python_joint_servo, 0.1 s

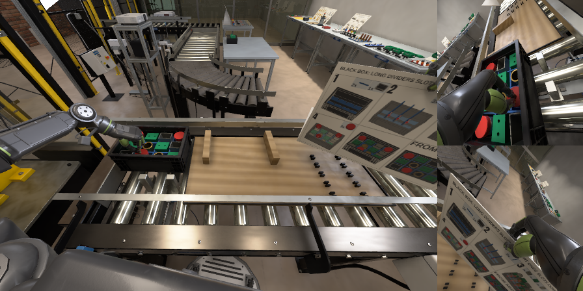R joints 128 64 -99 77 -93 77 -161, 547 -448 396, 10 -1 -99, 99 -11 10, 0, tips 16 40 124, 23 55 125, 7 50 125, -10 43 56, -22 42 51. L joints 73 78 -81 83 122 -64 -69, 447 423 82, 0 0 -100, -46 89 0, 0, tips 14 -38 123, 20 -46 124, 7 -45 63, -10 -43 56, -22 -41 51. Torso joints 462. Base. Head 10 47. Camera 102 14 557, 67 12 -73, 17 -98 0
right.servo_j([2.232, 1.120, -1.729, 1.350, -1.626, 1.348, -2.816])
right.gripper.move(0.000)
right.move_thumb(0.016, 0.040, 0.124)
right.move_index(0.023, 0.055, 0.125)
right.move_middle(0.007, 0.050, 0.125)
right.move_ring(-0.010, 0.043, 0.056)
right.move_little(-0.022, 0.042, 0.051)
left.servo_j([1.266, 1.369, -1.422, 1.451, 2.132, -1.113, -1.199])
left.gripper.move(0.000)
left.move_thumb(0.014, -0.038, 0.123)
left.move_index(0.020, -0.046, 0.124)
left.move_middle(0.007, -0.045, 0.063)
left.move_ring(-0.010, -0.043, 0.056)
left.move_little(-0.022, -0.041, 0.051)
torso.move(0.462)
base.move(0.000, 0.000, 0.000)
head.move(0.175, 0.819)

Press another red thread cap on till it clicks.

right.servo_j([2.234, 1.120, -1.728, 1.351, -1.627, 1.350, -2.814])
right.move_thumb(0.011, 0.065, 0.112)
right.move_index(0.021, 0.044, 0.120)
right.move_middle(0.005, 0.038, 0.117)
right.move_little(-0.022, 0.042, 0.050)
left.servo_j([1.259, 1.369, -1.425, 1.448, 2.138, -1.106, -1.210])
left.move_thumb(0.016, -0.050, 0.120)
left.move_index(0.019, -0.040, 0.121)
left.move_little(-0.022, -0.042, 0.051)
